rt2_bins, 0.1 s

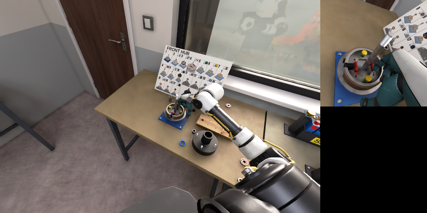R 463 -386 76, 0 17 -98, 100 1 0, 42, tips 15 8 124, 15 86 126, 6 44 75, -10 40 66, -21 39 60. Base. Head -27 46. Camera 67 -42 653, 61 -31 -73, -45 -89 0

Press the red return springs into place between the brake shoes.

0 128 128 128 128 128 128 142 128 128 128 128 128 128 128 128 128 128 128 128 128 128 128 128 128 128 128 128
